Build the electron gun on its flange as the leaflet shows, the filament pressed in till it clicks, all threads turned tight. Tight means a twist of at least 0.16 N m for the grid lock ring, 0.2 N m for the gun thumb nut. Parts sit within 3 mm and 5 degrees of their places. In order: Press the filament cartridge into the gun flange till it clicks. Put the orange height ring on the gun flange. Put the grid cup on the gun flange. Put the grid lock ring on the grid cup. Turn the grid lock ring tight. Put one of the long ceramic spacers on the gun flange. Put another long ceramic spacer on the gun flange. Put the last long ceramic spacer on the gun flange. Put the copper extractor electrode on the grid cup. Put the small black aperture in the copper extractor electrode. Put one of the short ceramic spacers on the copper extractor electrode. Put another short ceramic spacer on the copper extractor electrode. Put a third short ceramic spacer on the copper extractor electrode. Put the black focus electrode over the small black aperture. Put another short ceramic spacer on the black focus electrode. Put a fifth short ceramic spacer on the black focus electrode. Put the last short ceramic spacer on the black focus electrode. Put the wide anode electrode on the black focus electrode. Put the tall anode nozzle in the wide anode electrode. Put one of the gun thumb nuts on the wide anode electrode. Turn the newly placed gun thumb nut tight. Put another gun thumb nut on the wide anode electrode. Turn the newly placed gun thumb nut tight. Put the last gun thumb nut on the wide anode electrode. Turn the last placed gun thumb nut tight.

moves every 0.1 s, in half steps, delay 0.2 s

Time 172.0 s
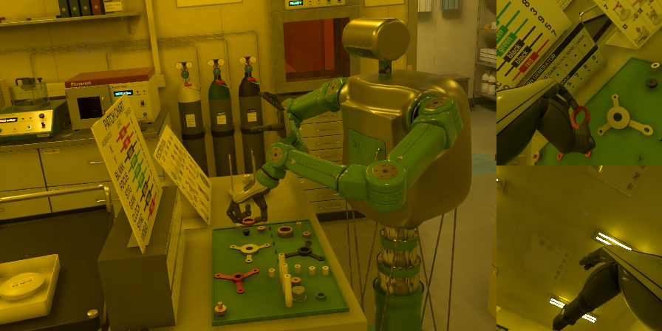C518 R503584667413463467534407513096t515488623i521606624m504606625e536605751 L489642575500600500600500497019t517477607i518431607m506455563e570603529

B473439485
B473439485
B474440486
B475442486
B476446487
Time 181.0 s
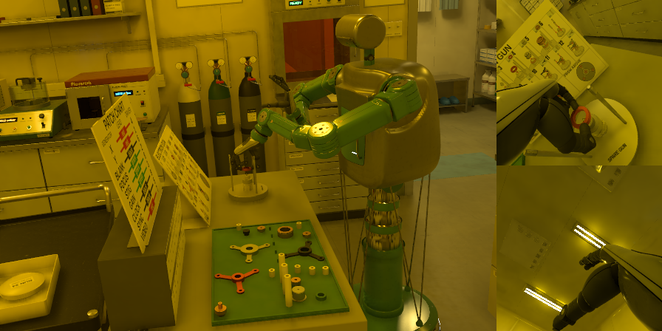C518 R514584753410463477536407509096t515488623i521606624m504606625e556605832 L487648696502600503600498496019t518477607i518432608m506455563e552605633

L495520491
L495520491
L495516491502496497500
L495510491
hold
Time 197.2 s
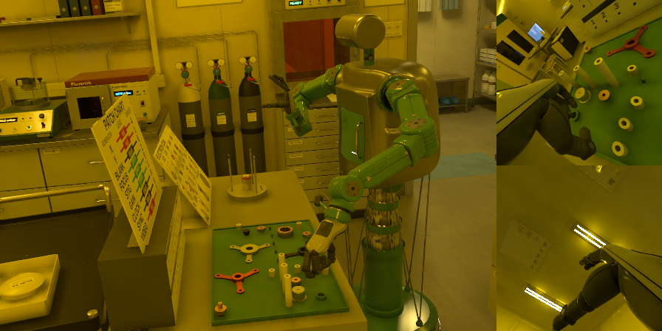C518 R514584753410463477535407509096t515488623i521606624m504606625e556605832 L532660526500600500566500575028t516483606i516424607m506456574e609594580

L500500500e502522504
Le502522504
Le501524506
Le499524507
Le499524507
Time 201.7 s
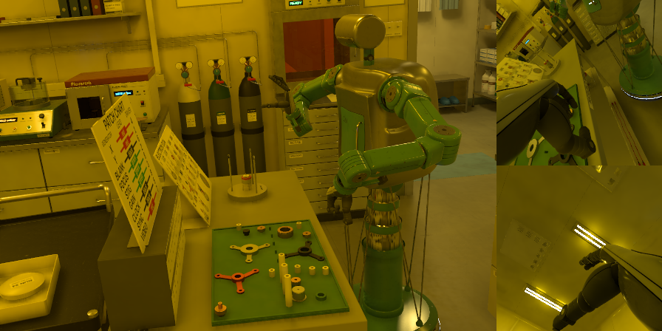C518 R514584753410463477535407509096t515488623i521606624m504606625e556605832 L555650581500600500528500404026t516481606i516425607m506456574e624599580

L512498533500538500500
L514498534500536500500
L514496534500536500500
L514496534501538498500
L514498531501538498500
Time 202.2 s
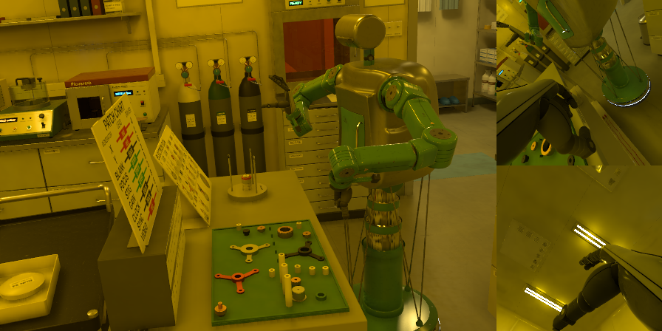C518 R514584753410463477535407509096t515488623i521606624m504606625e556605832 L559649590500600500494499400026t516481606i516425607m506456574e621601581

L512498530500534500500
L512496527500530500500
L508498519500522500500e493496499
L506500512501514498500e494492498
hold
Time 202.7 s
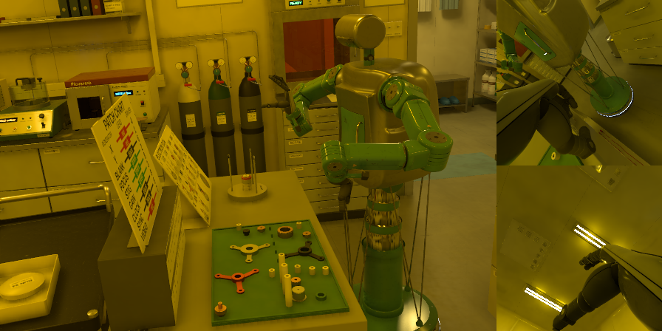C518 R514584753410463477536407509096t515488623i521606624m504606625e556605832 L562648597500600499465499406026t516481606i516425607m506456574e619603581

L500500503500502500500
hold
hold
B500501500
B501504499
B501510496
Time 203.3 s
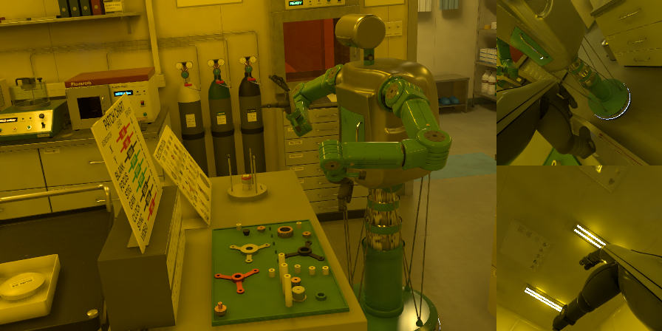C518 R514584753410463477535407509096t515488623i521606624m504606625e556605832 L562648598500600500462500408026t516481606i516425607m506456574e618602581

B502518494
B503526491
B504532489
B504538487
B505544485
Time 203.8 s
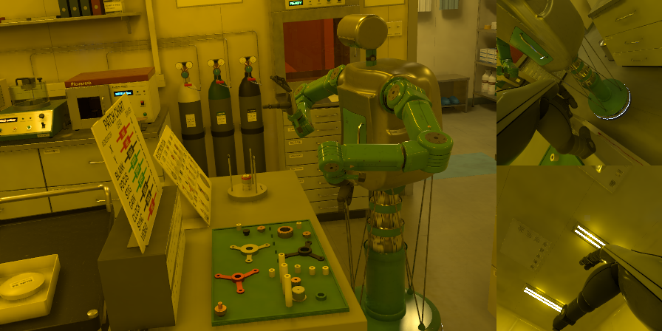C518 R516584746409463479536407508096t515488623i521606624m504606625e561605822 L561648590500600500460500408026t516481606i516425607m506456574e616602570

B506550483
B507555481
B507559479
B508562478
B508565478
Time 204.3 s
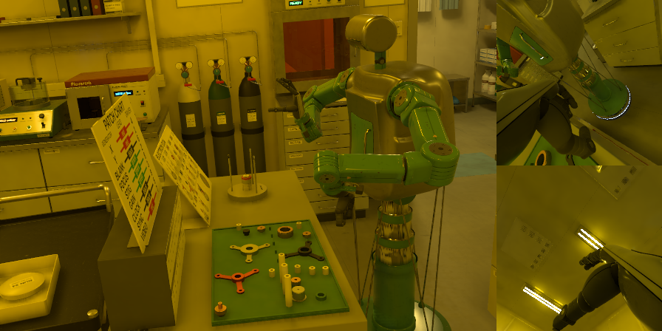C518 R521584726408463485536407506096t515488623i521606624m504606625e572605797 L556648567500600500454500411026t516481606i516425607m506456574e609602542

B508567477
B509569476
B509569476
B508568476
B508567477
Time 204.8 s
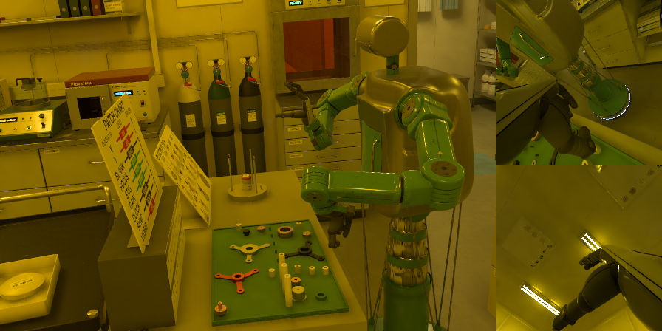C518 R526584697407463494537407502096t515488623i521606624m504606625e583605763 L546648536500600500446500416026t516481606i516425607m506456574e597602505

B508566478
B508563478
B508560479
B507556481
B506551483
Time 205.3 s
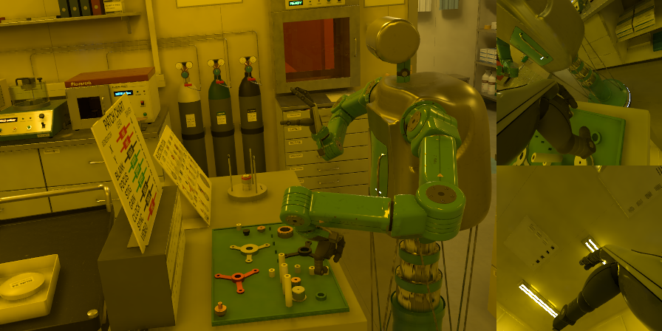C518 R529584668407463502537407499096t515488623i521606624m504606625e591605730 L534648506500600500439500421026t516481606i516425607m506456574e582602472

B505545484
B505539486
B504533488
B503526491
B502519493
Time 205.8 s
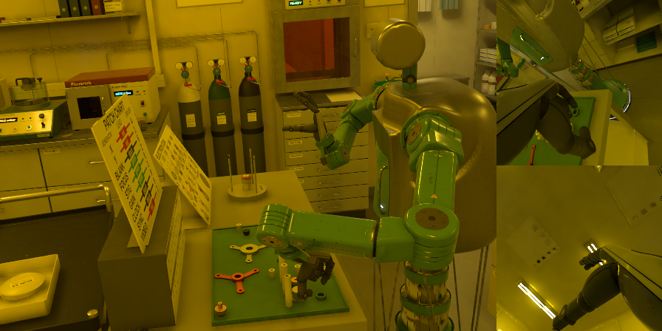C518 R529584648407463508536407497096t515488623i521606624m504606625e594605708 L524648486500600500434500425026t516481606i516425607m506456574e571602450

B501512496
B500506498
hold
hold
hold
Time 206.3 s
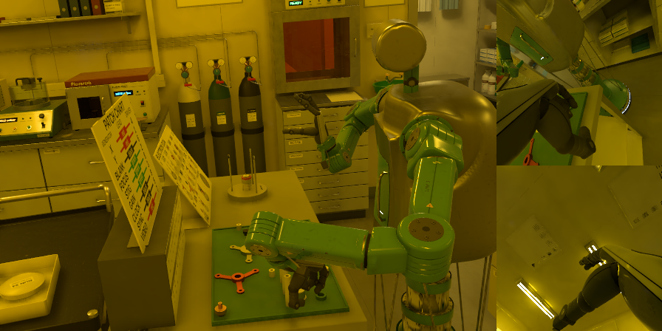C518 R529584642407463510536407496096t515488623i521606624m504606625e595605702 L521648480500600500433500426026t516481606i516425607m506456574e568602445

hold
hold
L499498512500506500500
L497494526500514500500e483504509
L497490543500526500500e468504515
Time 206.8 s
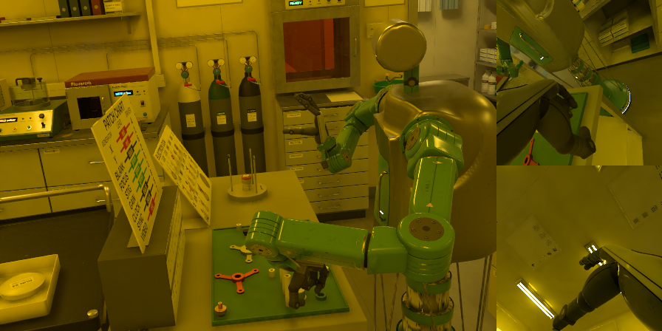C518 R529584643407463510536407496096t515488623i521606624m504606625e595605702 L521648481500600500431500427026t516481606i516425607m506456574e568602446

L495488558500534500500e453504524
L493486563500538500500e446502529
L494486566500538500500e444498532
L495488568500538500500e443496537
L494492566501538498500e443494539
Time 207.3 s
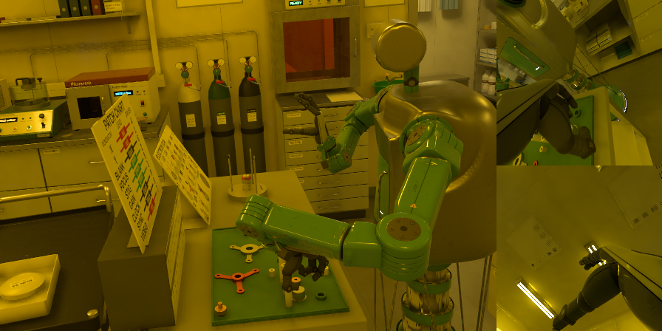C518 R529584643407463510536407496096t515488623i521606624m504606625e595605702 L520645496500600499413500451026t516481606i516425607m506456574e556603452

L494504566501538498500e445494544
L495520562500538500500e450494544
L496536550502540501500e458496541
L497550536502538501500e464498536
L498558522500536500500e474498530
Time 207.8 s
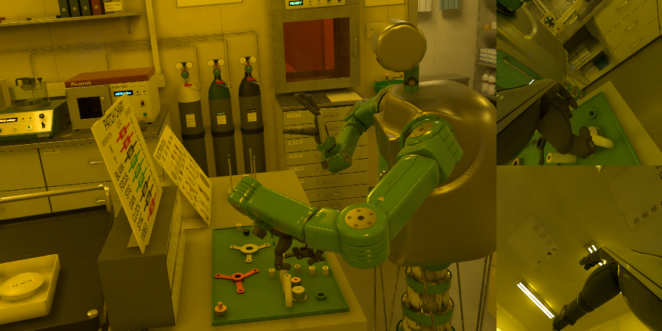C518 R529584643407463510536407496096t515488623i521606624m504606625e595605702 L518648512500600500401500485026t516481606i516425607m506456574e542602463

L498554509500532500500e481500524
L500540503502524501500e489500514
L500526500502514501500e494500508
L500512500500506500500e496498505
Le499498502
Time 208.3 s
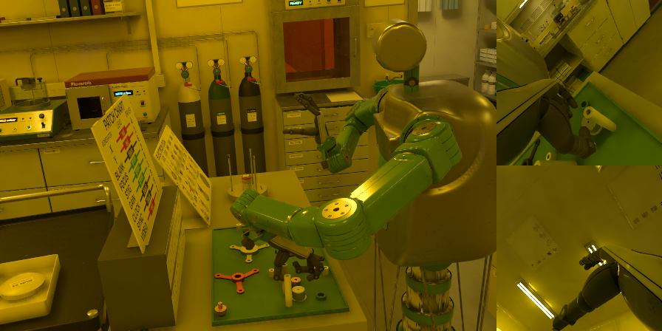C518 R529584643407463510536407496096t515488623i521606624m504606625e595605702 L518659515500600500400500510026t516481606i516425607m506456574e537601469

hold
hold
L499516502e496498502
L500532503e493496505
L500534503
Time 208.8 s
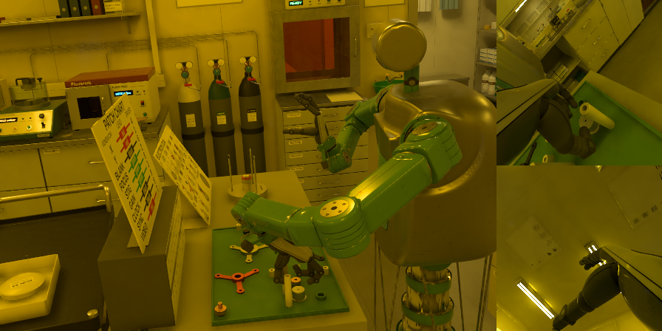C518 R529584643407463510536407496096t515488623i521606624m504606625e595605702 L518662515500600500401500511026t516481606i516425607m506456574e537601469

L500528500
L501518498
hold
hold
hold
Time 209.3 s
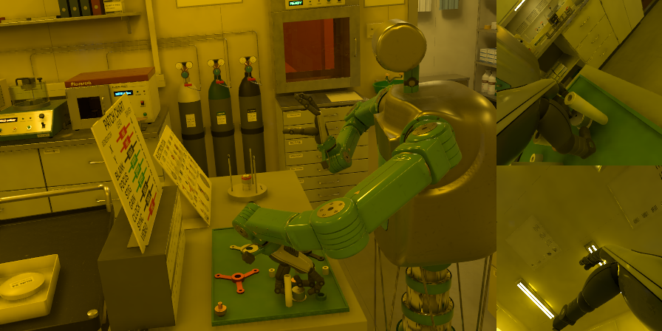C518 R529584643407463510536407496096t515488623i521606624m504606625e595605702 L518668515500600500401500511026t516481606i516425607m506456574e536602470

Lt501495500i501505500
hold
hold
Li500505500
hold
Lt500499500i500504500
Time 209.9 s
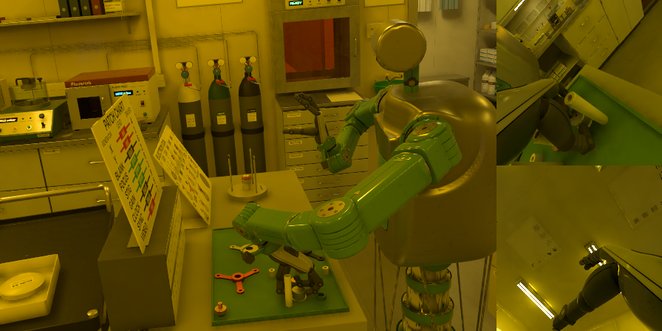C518 R529584643407463510536407496096t515488623i521606624m504606625e595605702 L518668515500600500401500511018t517476606i517432607m506456574e536602470

Lt500497500i500499500
L499500502t500501500i500501500
Lt500498499i500503499m500500499
L500496500t500496498i501506498m500500497
L500482500t500495498i501506497
L500464500t501494499i501507498m500500497
L500434500m500500497e496460489
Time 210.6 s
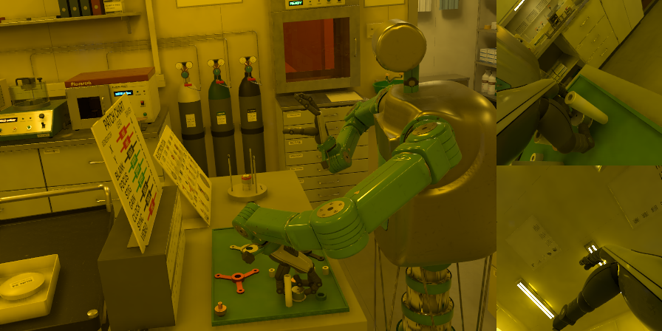C518 R529584643407463510536407496096t515488623i521606624m504606625e595605702 L518667515500600500401500511015t517475606i517433607m506456572e536602470

L500410500m500500497e493440487
L499396504t500494498i501507497m500500497e490426490
L500398510e490424497
L498412522500494500500m500500497e488438506
L498432532500486500500e489462511
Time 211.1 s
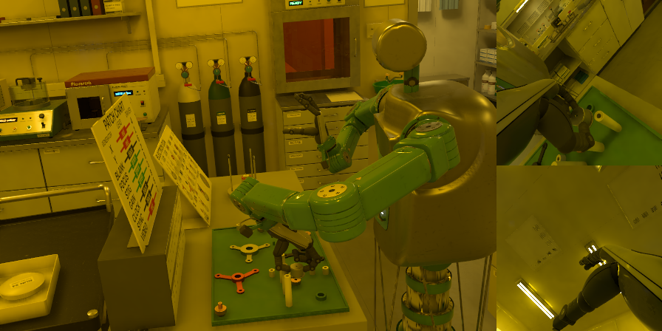C518 R529584643407463510536407496096t515488623i521606624m504606625e595605702 L518646516500600500401500511015t517474607i517434608m506456567e534586467

L496456530501476498500m500500497
L497474523501468498500
L500486520500464500500
L498488522500464500500m500499499
L497488523501464498500
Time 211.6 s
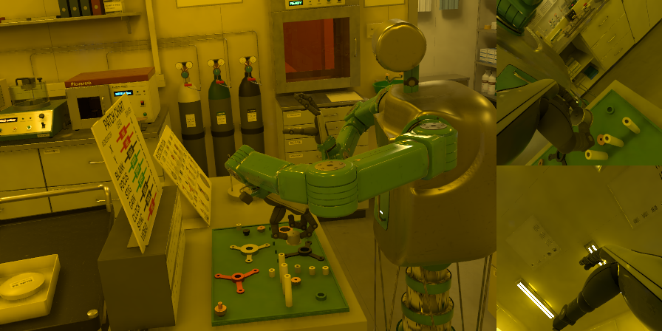C518 R529584643407463510536407496096t515488623i521606624m504606625e595605702 L517632523500600500400500491015t517474607i517434608m506456564e533581468

L497490523501464498500
L499494524500464500500
L499494524500464500500
L498494522500466500500
L498496519502470501500
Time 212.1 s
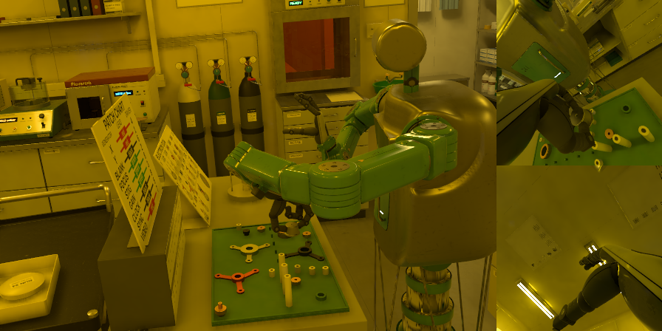C518 R529584643407463510536407496096t515488623i521606624m504606625e595605702 L517630529500600500409500459015t517474607i517434608m506455563e535581466

L499498514502480501500
L500498510500488500500
L499500504500494500500
hold
hold
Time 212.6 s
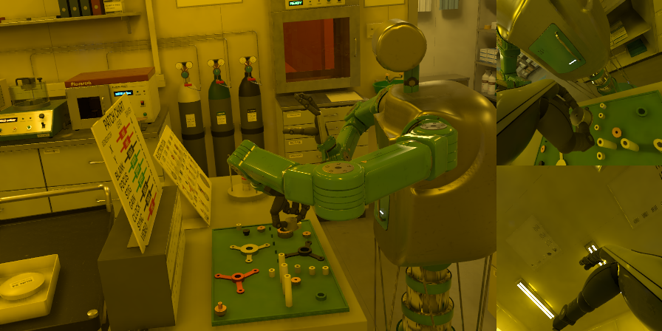C518 R529584643407463510536407496096t515488623i521606624m504606625e595605702 L516629533500600500419500441015t517474607i517434608m506455563e536581465

hold
B500498500
B500494502
B500488503
B500482505
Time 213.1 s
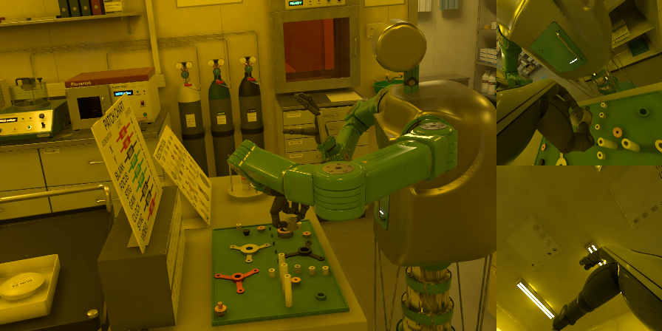C518 R528584644407463509536407496096t515488623i521606624m504606625e595605703 L517629534500600500420500441015t517474607i517434608m506455563e536581466

B500476507
B500470508
B500464509
B500459511
B500454513
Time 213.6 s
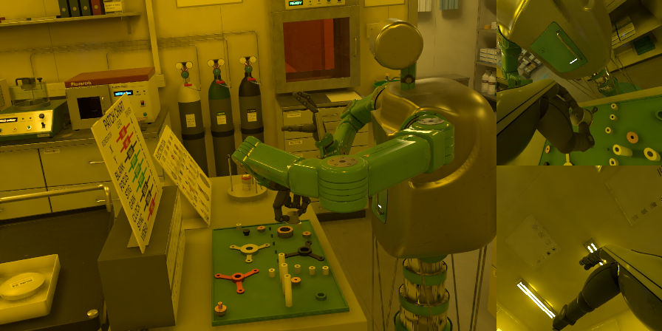C518 R528584655407463507536407497096t515488623i521606624m504606625e593605717 L519629545500600500421500439015t517474607i517434608m506455563e540581478

B501450514
B501446515
B501442516
B501438517
B501436517
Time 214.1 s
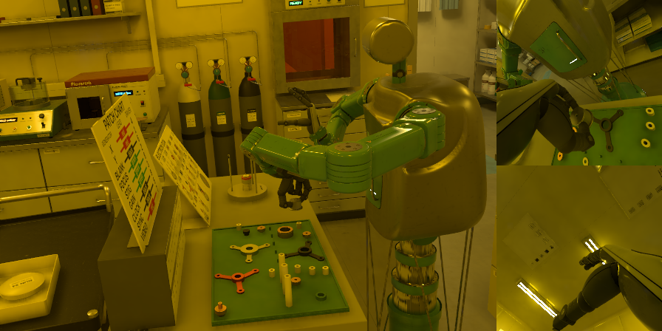C518 R525584682407463501537407500096t515488623i521606624m504606625e587605744 L523629572500600500425500434015t517474607i517434608m506455563e548581503

B500434518
B501431519
B501430519
B501429519
B501429519
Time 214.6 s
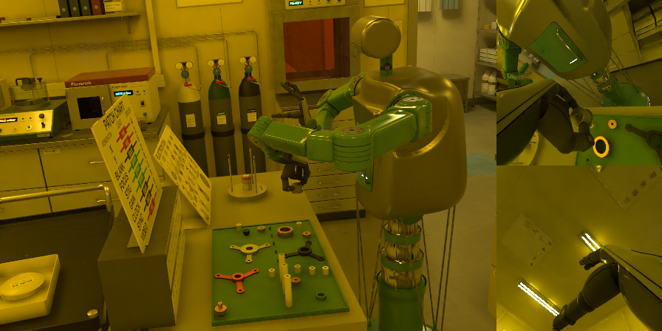C518 R521584710407463495537407502096t515488623i521606624m504606625e577605779 L526629600500600500429500429015t517474607i517434608m506455563e555581536

B501429520
B501430520
B501431519
Lt499495498 B501433518
B501435517
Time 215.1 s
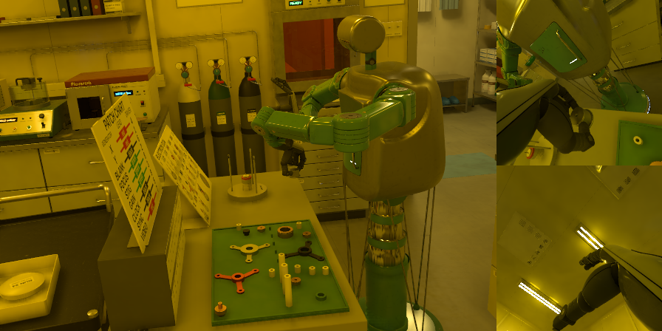C518 R513584742408463488536407505096t515488623i521606624m504606625e564605815 L527629633500600500435500424015t517474607i517434608m506455563e561581571

B501438517
B500442516
B500445515
B501449514
B501454513
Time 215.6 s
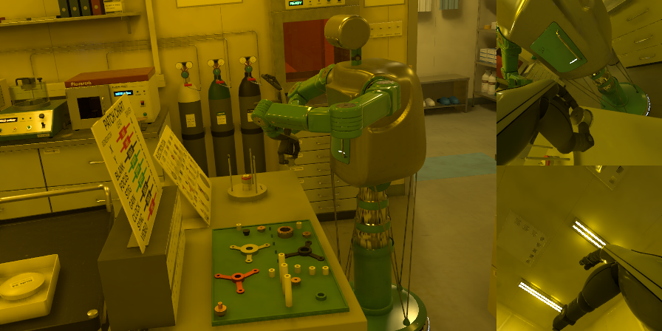C518 R505584769409463482536407507096t515488623i521606624m504606625e551605846 L525629661500600500440500420015t517474607i517434608m506455563e564581602

B500459511
B500464510
B500470508
B500475507
B500481505
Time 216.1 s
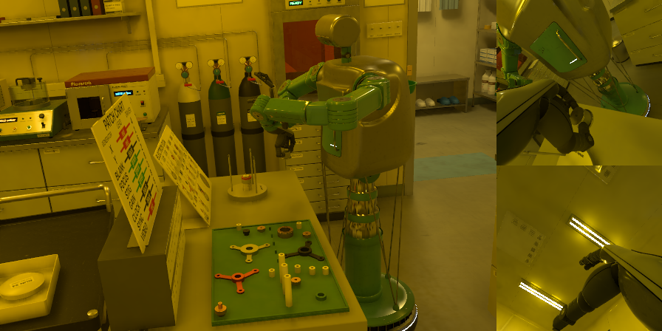C518 R498584788410463478536407509096t515488623i521606624m504606625e542605865 L523629680500600500444500417015t517474607i517434608m506455563e564581621

B500487503
B500494502
hold
hold
hold
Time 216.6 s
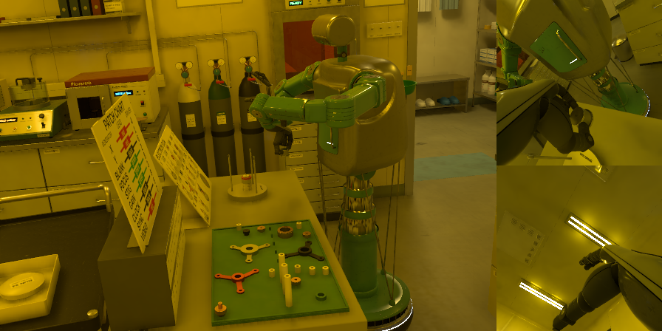C518 R496584791410463477535407509096t515488623i521606624m504606625e539605870 L523629684500600500444500417015t517474607i517434608m506455563e564581627

hold
L491496505500494500500
L479490507500488500500
L462484513500478500500
L447482519500470500500
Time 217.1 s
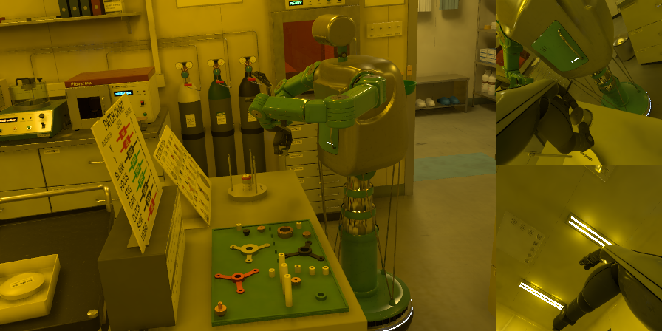C518 R497584791410463477535407509096t515488623i521606624m504606625e539605870 L521628684500600500448500415015t517474607i517434608m506455563e563581627

L439482523500464500500
L437484522500462500500
L437488522500464500500
L436492523500464503500e474488520
L435498525500464503500
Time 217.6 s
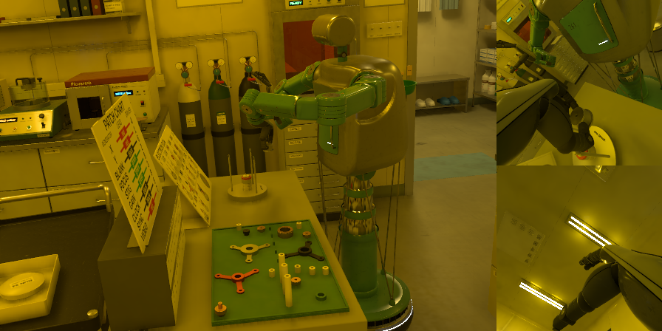C518 R497584791410463477535407509096t515488623i521606624m504606625e539605870 L505624690501600500477500403015t517474607i517434608m506455563e556579632

L437500522500464500500
L443504521500466500500
L450504519500470503500
L463504514500478503500
L478502508500486500500
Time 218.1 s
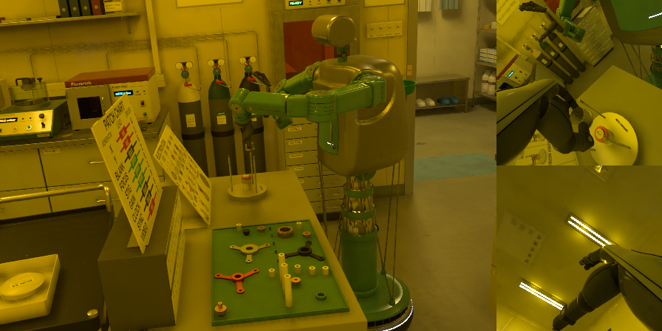C518 R496584791410463477535407509096t515488623i521606624m504606625e539605870 L489624696500600500509500400015t517474607i517434608m506455563e550578638

L490502503500494500500
hold
hold
hold
L498516499502500501500
L498534499503500502500
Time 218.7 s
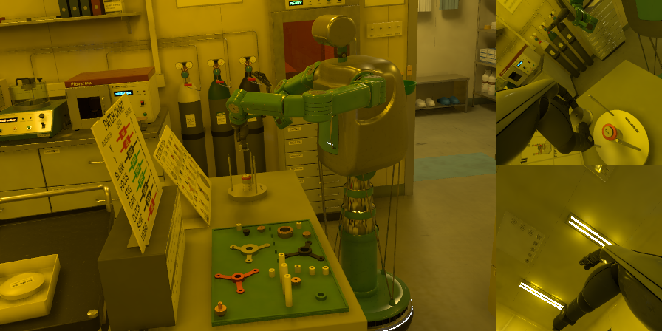C518 R497584791410463477535407509096t515488623i521606624m504606625e539605870 L486625697500600500515500401015t517474607i517434608m506455563e549578639

L500558497e505524497
L500574500e502528501
L500580500
L500576500
L500556500
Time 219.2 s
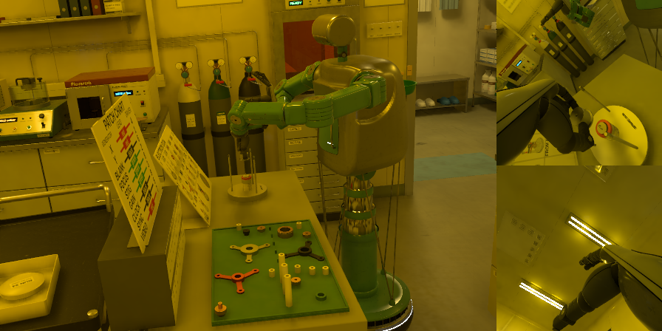C518 R497584791410463477535407509096t515488623i521606624m504606625e539605870 L486638697499600501515502401015t517474607i517434608m506455563e549586639

L502538501
L502524501
L500516500
L498508499
hold
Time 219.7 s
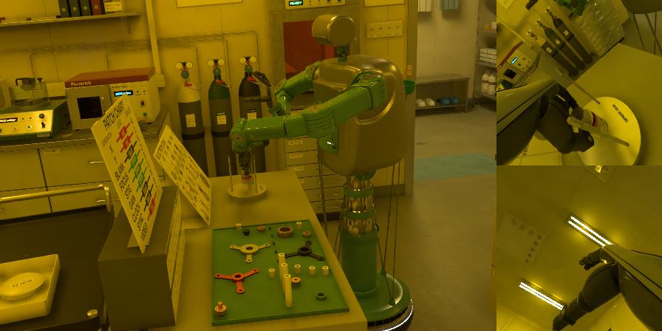C518 R497584791410463477535407509096t515488623i521606624m504606625e539605870 L486650697499600502515502401015t517474607i517434608m506455563e549591640

hold
Lt499496498i501506497
Lt500499499i501502499
Lt500501500i500499500
L500496500t500502500i500499500
L500482500t499503500i499498500
L500464500i499498500
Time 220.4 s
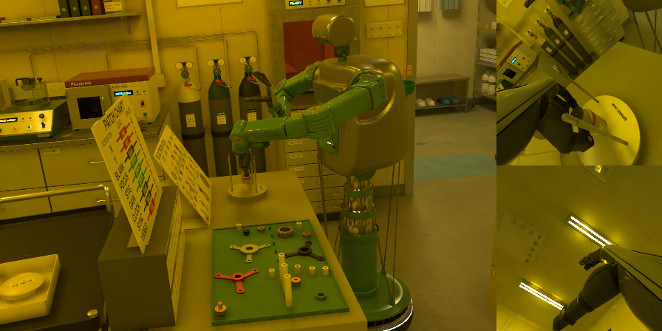C518 R497584791410463477535407509096t515488623i521606624m504606625e539605870 L486651697499600501515502401016t517475607i517432608m506455563e549591640

L500434500t499505500i499494500m500500502e501462493
L500412500t500504500m500501505e501450493
L502406501m500502507e498452496
L502416501m500501507e498460499
L500438500m500500506
